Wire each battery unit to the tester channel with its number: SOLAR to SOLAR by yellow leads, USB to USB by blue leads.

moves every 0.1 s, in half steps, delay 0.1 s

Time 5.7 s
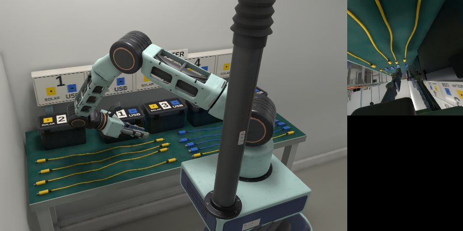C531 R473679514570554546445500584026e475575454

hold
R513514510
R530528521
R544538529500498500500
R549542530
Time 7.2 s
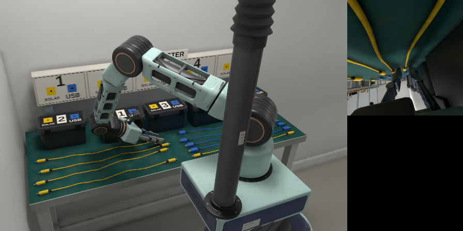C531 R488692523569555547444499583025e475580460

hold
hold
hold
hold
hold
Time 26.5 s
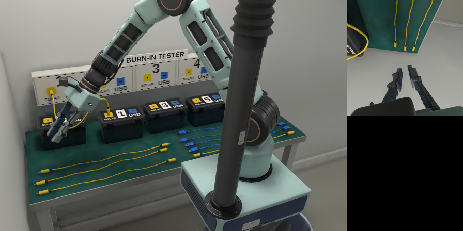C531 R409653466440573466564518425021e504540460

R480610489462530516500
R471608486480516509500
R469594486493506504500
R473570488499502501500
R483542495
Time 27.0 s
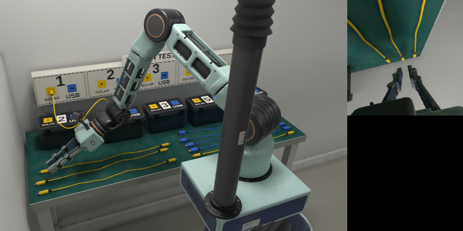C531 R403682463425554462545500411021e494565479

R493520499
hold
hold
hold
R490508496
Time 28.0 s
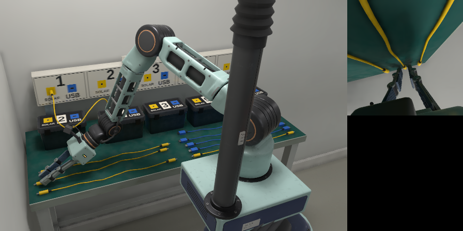C531 R397691460425554462545500411021e489575480

R494508497
R497502500
hold
R499502499501500499479
hold
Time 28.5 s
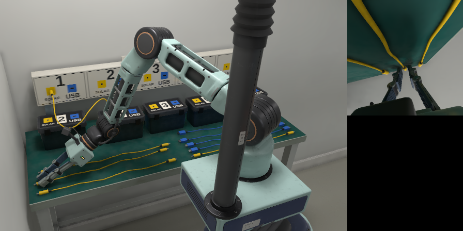C531 R395692459425554463544500410021e488576479

R500502500
hold
hold
hold
hold
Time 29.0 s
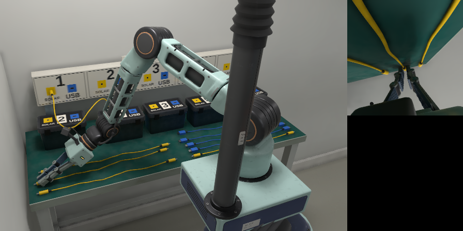C531 R395692459425555463545500410010e488576479

hold
R503472497
R507440493
R508408489503496497500e524416470
R507394484510492496500
R504396482527480490500
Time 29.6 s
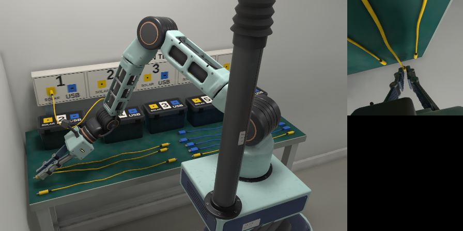C531 R397681458426556463545501411010e491566476

R501408482542468482500
R493418485549462478500
R491424486553462476500
R490424485555462478500
R488420483555462478500
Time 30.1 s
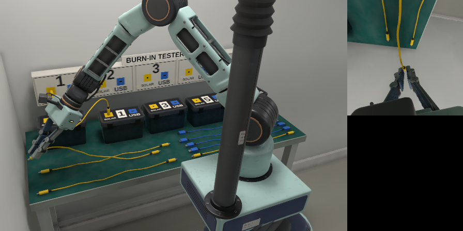C531 R397656454445578470569522431010e496543452

R486418483555462478500
R487424488555464478500
R494454506555464478500
R503492528555462478500
R507540551553462479500e465536453
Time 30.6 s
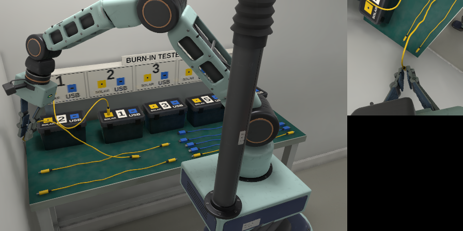C531 R394637450466594496590531469010e494539426

R505568569553462479500
R499570591555462478500
R489554606553464479500
R482542619546466481500
R475532621539470485500
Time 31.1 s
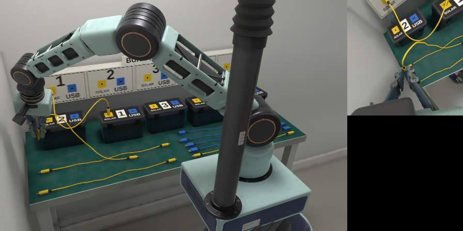C531 R394650471480591538597513519010e483552417

R475522624527482490500
R474516619514492497500
R476512608
R479510591
R483508567
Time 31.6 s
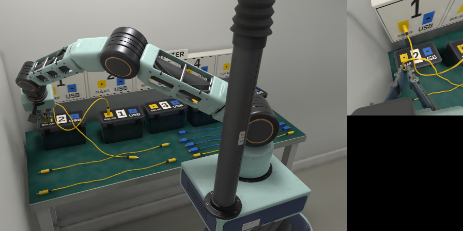C531 R387656503481583553594499534010e473567429

R490504545
R495502523
hold
hold
hold
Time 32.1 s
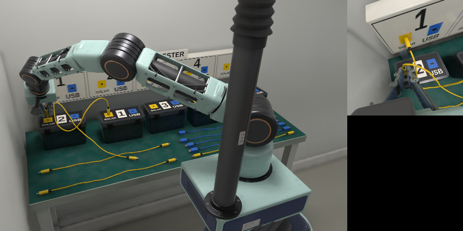C531 R384657513480582553594500535010e471572437

R501502499500498500500
R500506497503498500500
R500510497
R499512499
R499514499
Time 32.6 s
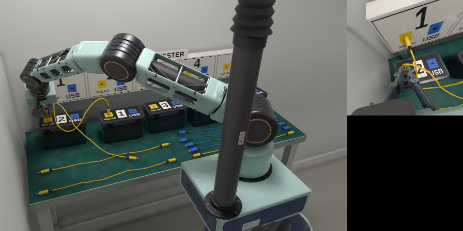C531 R384659513480582554594500535010e471572436

R500514500
R501514499
R501518499
R501524499
R501528499
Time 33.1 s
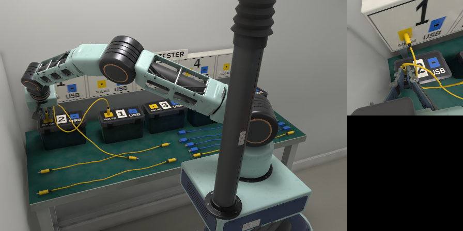C531 R384661513479581555594500535010e471574436

R501532499
R501538499
hold
R501532499
R501516499
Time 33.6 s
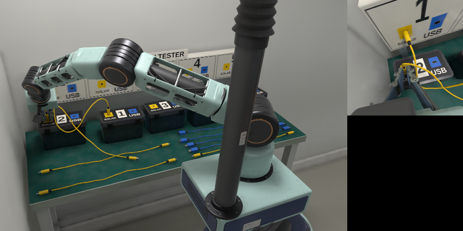C531 R384663513479580556593500535010e470575435

R501504499494500497500
R501498499
R501494499
R501492499
hold
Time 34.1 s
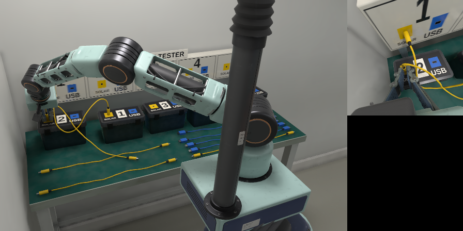C531 R384663513479582554593500536010e471574436

hold
R501492499500500500513
hold
hold
R501500499
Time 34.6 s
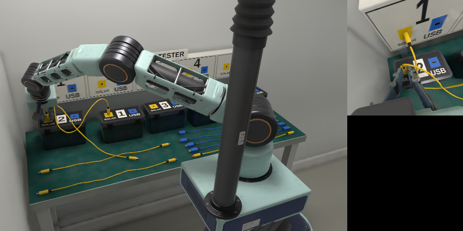C531 R384661513479582554593500536022e471574437

hold
hold
R505488489
R512468470
R519452446496500499500
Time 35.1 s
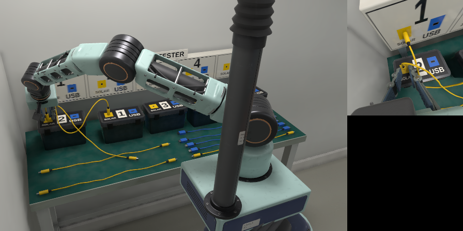C531 R385660511480582554593500536024e471572436

R528452430484500493500
R530462426477500492500
R527472434480502492500
R520486453484500493500
R510496479
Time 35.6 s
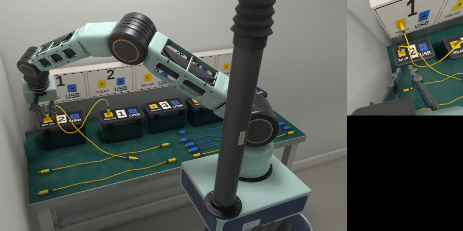C531 R392650494484589542593500536024e478558431

hold
hold
hold
R522504477500502500497
R547510451
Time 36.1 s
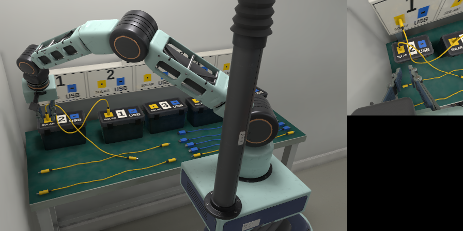C531 R393650492485590540593500536024e479557431

R571512435500510500500
R585514438500524500500
R584514453500544500500
R573510473497562500500
R562510490497568500500
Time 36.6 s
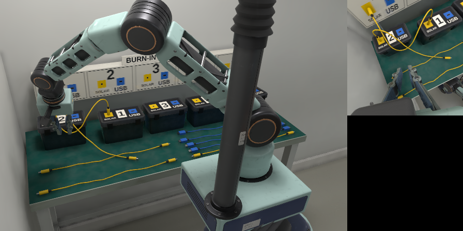C531 R413653478493590542599502513021e487547417

R561510497497570500500
R559508502497570500500e484520488
R562506507496570501500e484518496
R560506513496570501500e486516509
R560506516497568500500
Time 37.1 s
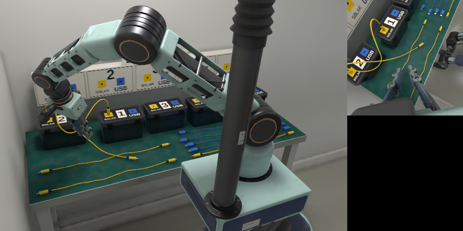C531 R430655479517592535587503450021e484550413

R560508519499568501500
R558506520499566501500
R563508521496568501500
R560510522496568501500
R561514520496568501500
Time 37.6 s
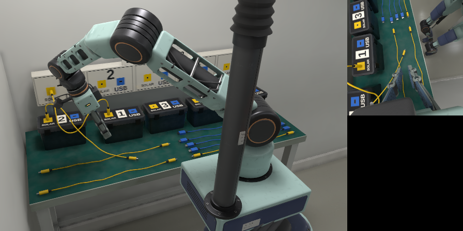C531 R446657484532593516539502408021e482553419

R561522520499566501500
R565548519499552501500
R564574517499538501500
R537590516499520501500
R510592518500506500500
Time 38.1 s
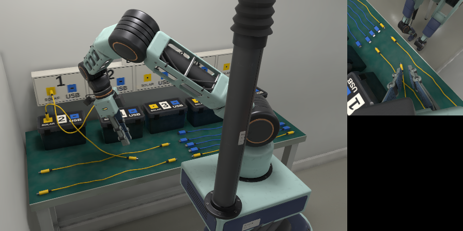C531 R463670490534594497491500400021e479556429

R495574526
R493550530
R496522518
R497506506
hold
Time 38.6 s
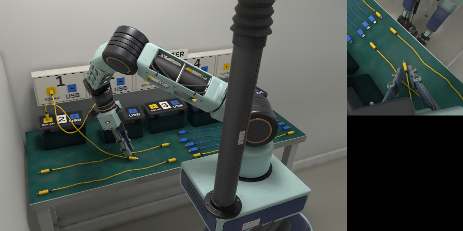C531 R462685495534594497490500400021e473567436

hold
R506510500
R508518500
R508524500
R508526500
